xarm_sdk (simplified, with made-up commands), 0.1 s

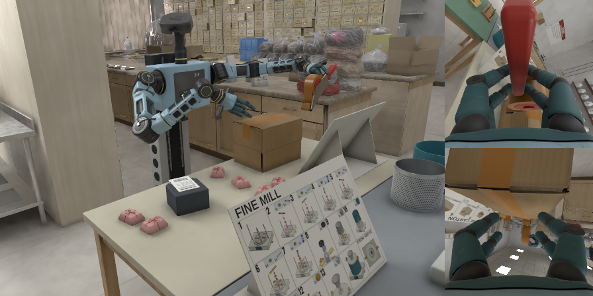R 499 2 1043, 31 79 -53, -95 26 -16, 60, tips 19 -38 131, 19 38 131, -19 38 131, -19 -38 131. L 555 535 1135, 90 -38 -22, -2 -54 84, 15, tips 19 15 130, 19 -16 130, -19 -16 130, -19 15 130. Base. Camera 1529 -1102 1396, -69 64 -33, 69 73 -3
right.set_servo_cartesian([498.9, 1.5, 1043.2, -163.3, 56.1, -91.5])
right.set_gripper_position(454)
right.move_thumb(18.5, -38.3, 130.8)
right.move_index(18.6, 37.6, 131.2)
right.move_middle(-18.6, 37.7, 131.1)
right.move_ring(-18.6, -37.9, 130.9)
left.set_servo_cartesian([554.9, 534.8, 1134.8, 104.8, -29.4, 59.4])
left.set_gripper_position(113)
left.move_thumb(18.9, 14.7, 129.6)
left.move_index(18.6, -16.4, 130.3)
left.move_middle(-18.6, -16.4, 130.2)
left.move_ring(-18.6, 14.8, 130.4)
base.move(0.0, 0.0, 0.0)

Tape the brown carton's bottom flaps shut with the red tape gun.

right.set_servo_cartesian([506.3, -19.6, 1030.9, -199.8, 54.7, -131.3])
right.set_gripper_position(458)
right.move_thumb(18.5, -38.5, 130.8)
right.move_index(18.6, 38.2, 131.2)
right.move_middle(-18.6, 38.0, 131.1)
right.move_ring(-18.6, -38.5, 130.9)
left.set_servo_cartesian([554.7, 534.5, 1135.6, 104.5, -28.9, 59.6])
left.set_gripper_position(2)
left.move_thumb(18.8, -12.5, 114.2)
left.move_index(17.6, 23.6, 103.3)
left.move_middle(-19.6, 24.4, 100.3)
left.move_ring(-19.6, -22.5, 106.2)
base.move(0.0, -0.2, 0.0)
